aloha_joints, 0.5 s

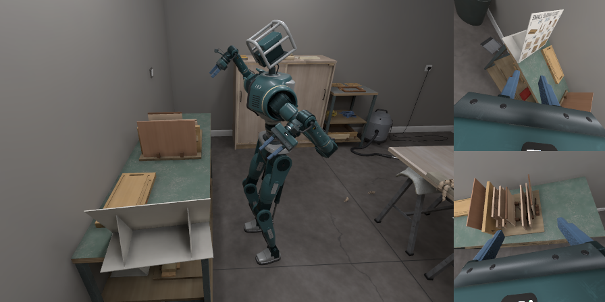R joints 146 104 -92 134 -86 98 -149, 326 -403 462, 71 0 -71, -1 -100 -1, 110. L joints -48 29 95 134 89 -82 29, 211 531 341, 79 13 -60, 50 -70 51, 40. Torso joints 501. Base. Camera 511 1372 840, -14 -86 -49, -99 16 0
[-0.832, 0.502, 1.665, 2.333, 1.562, -1.425, 0.504, 0.36, 2.540, 1.810, -1.604, 2.332, -1.499, 1.706, -2.603, 1.00, 0.501, 0.000, 0.000, 0.000]

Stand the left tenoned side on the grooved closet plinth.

[-0.832, 0.502, 1.667, 2.336, 1.563, -1.426, 0.506, 0.36, 2.540, 1.814, -1.604, 2.330, -1.500, 1.706, -2.608, 1.00, 0.501, -0.023, 0.064, 0.055]
